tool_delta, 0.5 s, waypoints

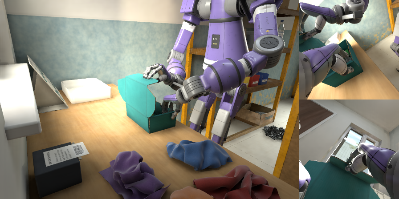R 1 189 835, -72 24 -65, -18 -97 -17, 0, tips 15 38 124, 22 51 125, 4 51 124, -12 50 121. L 105 353 804, -12 98 17, 51 21 -84, 4, tips 16 -34 124, 23 -53 125, 4 -53 124, -11 -54 119. Base. Camera 1155, 1 33 94, 100 -2 0

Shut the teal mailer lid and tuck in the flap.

R505498472517498502500t504527487i498486493m500496498r501495498 L502501506500500500496t511470487i496518491m501512493r500505497 B500500500
